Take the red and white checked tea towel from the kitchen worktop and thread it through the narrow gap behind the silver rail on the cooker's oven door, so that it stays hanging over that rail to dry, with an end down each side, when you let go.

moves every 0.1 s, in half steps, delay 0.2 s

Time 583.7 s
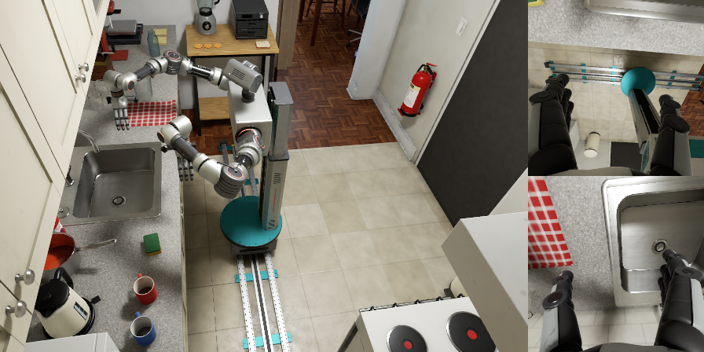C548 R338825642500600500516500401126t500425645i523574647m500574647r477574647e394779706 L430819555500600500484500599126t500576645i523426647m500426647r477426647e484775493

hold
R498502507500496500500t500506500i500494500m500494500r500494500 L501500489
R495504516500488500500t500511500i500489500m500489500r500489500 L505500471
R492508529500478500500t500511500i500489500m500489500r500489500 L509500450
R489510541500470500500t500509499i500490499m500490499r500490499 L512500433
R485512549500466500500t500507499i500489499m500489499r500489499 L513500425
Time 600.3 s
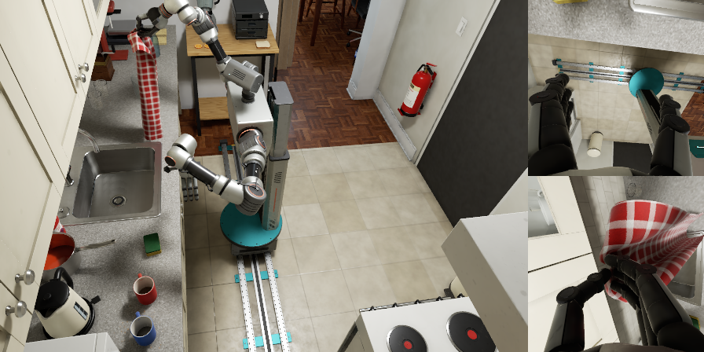C548 R375715659424565504565576497000t500484643i523493644m500502647r477496645e434730723 L440819525500600500479500598126t500576645i523426647m500426647r477426647e507791485

B500505532
B501506536
B501506540
B501508544
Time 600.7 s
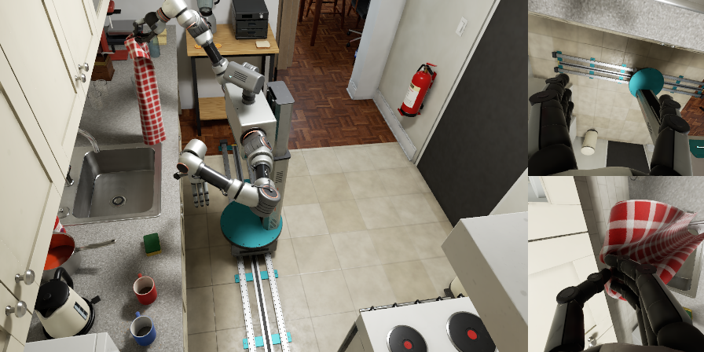C548 R375714644424565497565576503000t500484643i523493644m500502647r477496645e427730713 L452819516499600500470500595126t500576645i523426647m500426647r477426647e522791484

B502509548
B502510551
B503512555
R502500499498500501500 B504513558
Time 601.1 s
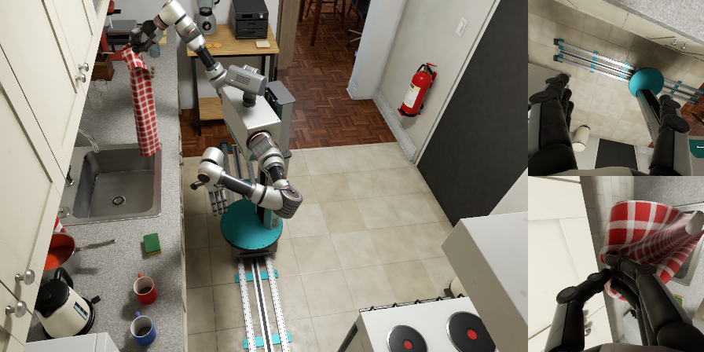C548 R376715620425565486564576512000t500484643i523493644m500502647r477496645e418730696 L471819505500600500456500590126t500576645i523426647m500426647r477426647e546791483

B505515561
B506516564
B508517567
B510518569
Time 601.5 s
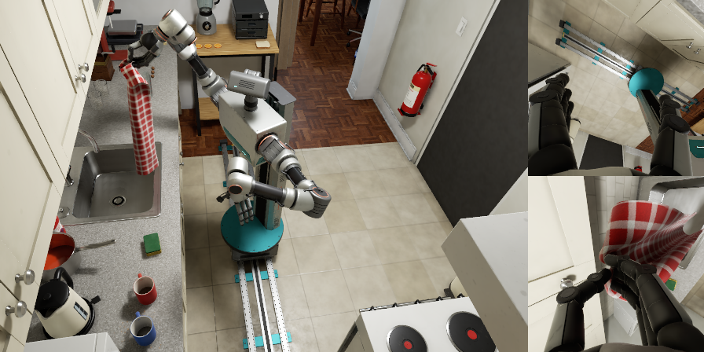C548 R383715589429564472560577523000t500484643i523493644m500502647r477496645e410730672 L498819494500600500440500580126t500576645i523426647m500426647r477426647e575791486

B511520572
B513521574
B516521576
B519521578
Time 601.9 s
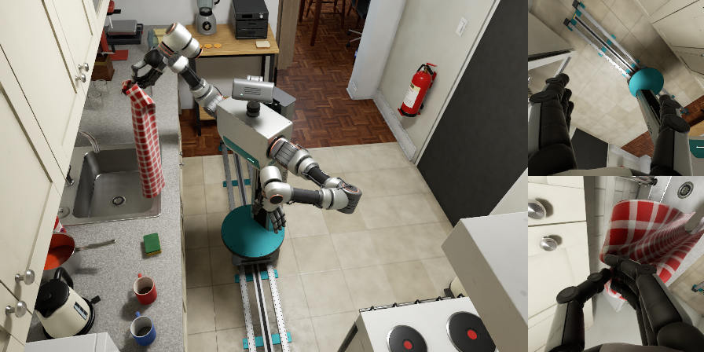C548 R400715547438564455552577537000t500485643i523493644m500503647r477496645e406730639 L535819483500600500422500563126t500576645i523426647m500426647r477426647e607791493

B521521580
B522522582
B524521583
B527519584
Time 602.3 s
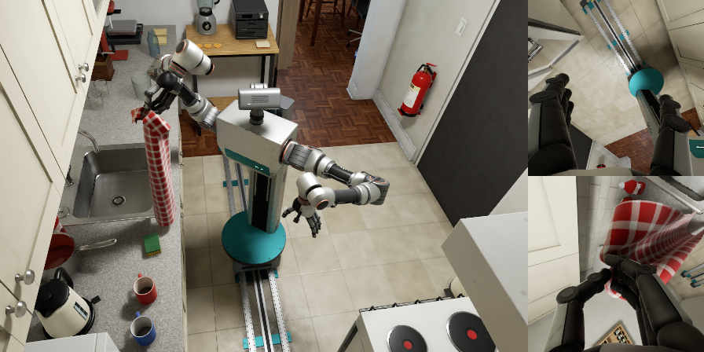C548 R420715513449564443543576548000t500485643i523493644m500503648r477496645e407730599 L565819479500600500411500545126t500576645i523426647m500426647r477426647e638791507

B529518585
B531517586
B533515586
B534513586
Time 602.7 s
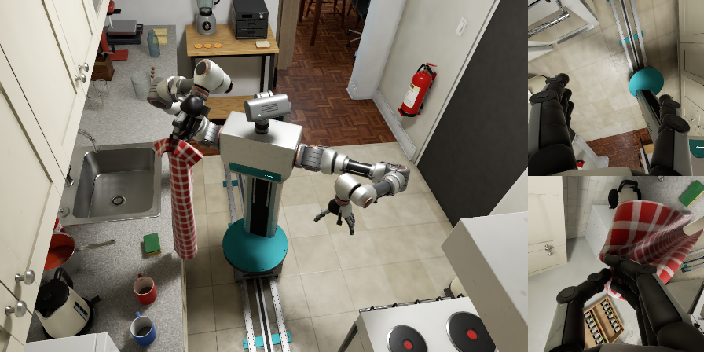C548 R451715477466564432529577557000t500485643i523493644m500503648r477496645e416730556 L600819482500600499402500520126t500576645i523426647m500426647r477426647e663791527

B534511586
B534508586
B534505586
B534503586
